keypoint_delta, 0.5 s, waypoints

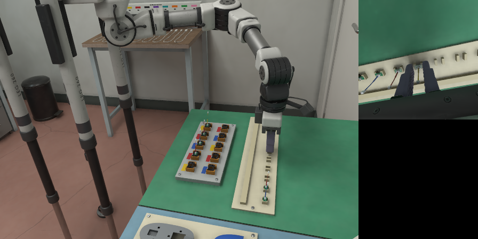R 217 518 720, 1 100 0, -29 0 -96, 18. Base. Camera 1346, -4 50 87, 100 8 0

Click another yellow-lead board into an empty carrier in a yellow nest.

R497493501495500482505500516 B500500500
